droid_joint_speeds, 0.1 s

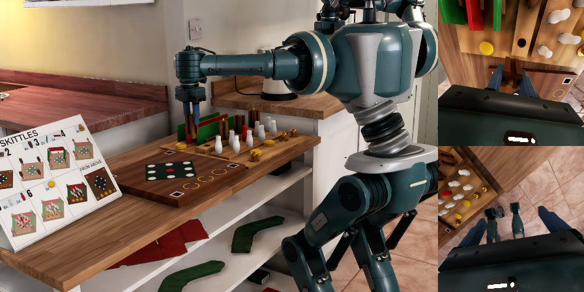R joints 119 41 -93 109 -64 98 -111, 389 -150 1048, 0 0 -100, 0 -100 0, 110. L joints 95 67 -100 94 -88 85 -46, 465 392 860, 0 0 -100, -95 -31 0, 33. Torso joints 310. Base. Camera -1104 1080 1295, 85 -43 -30, -46 -89 -4

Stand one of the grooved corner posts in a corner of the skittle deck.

[0.00, 0.00, 0.00, 0.01, 0.00, 0.00, 0.00, 0.00, -0.06, 0.10, 0.05, -0.53, -0.05, 0.03, -0.25, 0.80, 0.000, 0.000, 0.000, 0.00]
